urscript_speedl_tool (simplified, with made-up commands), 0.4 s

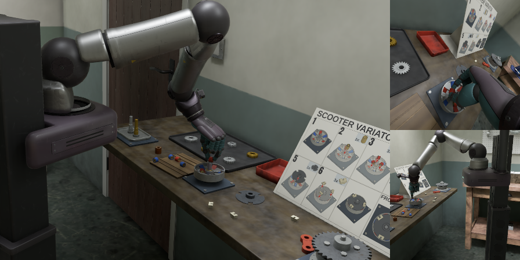R 89 542 1322, 1 100 5, 91 1 -41, 2, tips 15 34 124, 16 57 125, 7 45 63, -10 42 57, -22 41 51. Base. Camera 624, 2 33 94, 100 -7 0

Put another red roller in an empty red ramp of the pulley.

speedl(in_tool([0.000, 0.003, 0.001, -0.01, 0.01, 0.00]), a=5)
rq_move(255)
set_thumb([0.003, 0.001, 0.002])
set_index([0.000, 0.000, 0.000])
set_middle([0.000, 0.000, 0.000])
set_ring([0.000, 0.003, -0.002])
set_little([0.000, 0.000, 0.000])
set_base([0.000, 0.000, 0.000])
